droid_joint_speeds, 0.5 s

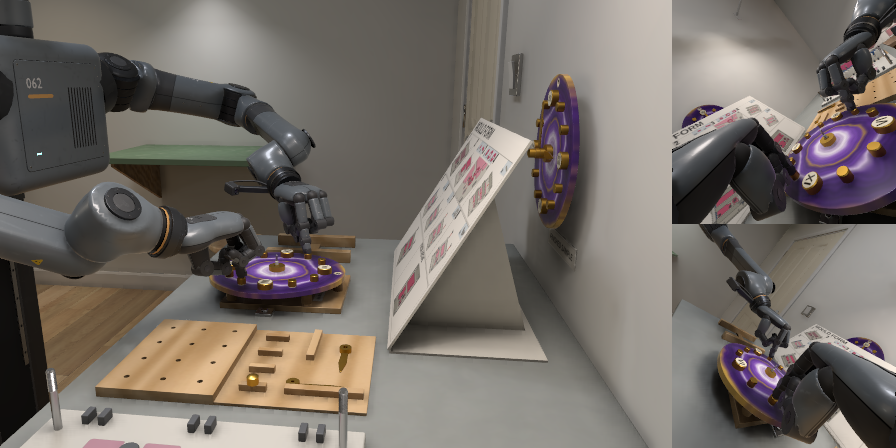R joints 19 87 -53 126 19 7 45, 496 -151 48, 31 42 -85, 50 69 52, 0, tips 23 44 81, 24 47 124, 6 44 75, -13 40 67. L joints 57 62 -68 106 -135 13 -145, 563 -2 47, 34 -39 -86, -58 63 -52, 0, tips 23 -43 81, 23 -47 124, 6 -44 75, -13 -40 67. Torso joints 626. Base. Camera 765 -876 313, -17 95 -25, 98 18 0

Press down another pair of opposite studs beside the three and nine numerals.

[0.00, -0.01, -0.01, -0.01, 0.00, 0.00, -0.01, 1.00, 0.000, 0.000, 0.000, 0.000, -0.002, -0.001, 0.000, 0.000, 0.000, 0.000, 0.000, 0.000, -0.01, -0.01, 0.00, -0.01, -0.01, -0.01, 0.00, 1.00, 0.000, 0.000, 0.000, 0.000, 0.000, 0.000, 0.000, 0.000, 0.000, 0.000, 0.000, 0.000, -0.001, 0.000, 0.000, 0.000]
